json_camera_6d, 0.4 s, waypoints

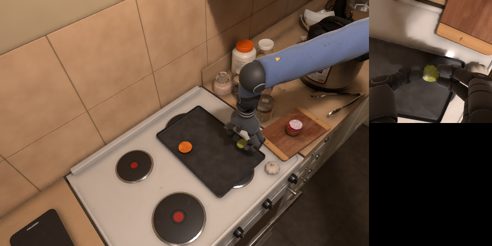R 230 79 1060, 10 64 76, 77 43 -46, 28, tips 0 -27 159, 15 23 160, -15 25 161. Base. Camera 1836, -10 -65 -76
{"arm": {"position": [0.230, 0.079, 1.060], "rotation": [0.627, -0.632, 0.455, 0.773, 0.434, -0.463], "gripper": 0.028, "thumb": [0.000, -0.027, 0.159], "index": [0.015, 0.023, 0.160], "middle": [-0.015, 0.025, 0.161]}, "base": [0.000, 0.000, 0.000]}

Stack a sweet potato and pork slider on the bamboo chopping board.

{"arm": {"position": [0.357, 0.006, 1.040], "rotation": [0.552, -0.666, 0.502, 0.829, 0.369, -0.421], "gripper": 0.025, "thumb": [0.000, -0.026, 0.158], "index": [0.015, 0.021, 0.159], "middle": [-0.015, 0.023, 0.159]}, "base": [0.000, 0.000, 0.000]}
